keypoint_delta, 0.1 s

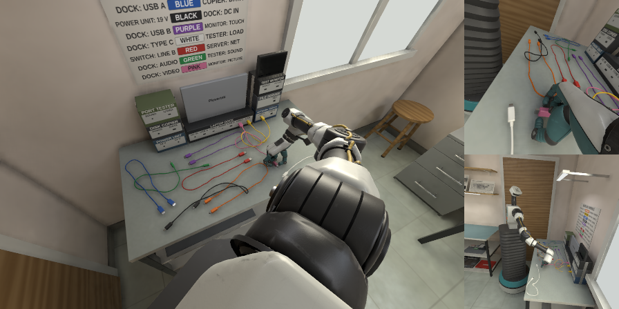R 205 693 496, 5 95 -29, -98 0 -17, 17, tips 17 24 106, 17 69 107, 7 44 67, -10 41 60, -22 40 55. Base. Head -50 50. Camera 1493, 1 77 63, 100 -1 0

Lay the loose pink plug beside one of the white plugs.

R500501500495500499504500500t500501500i500500500m499500509r500500504l500500501 B500500500 E501500
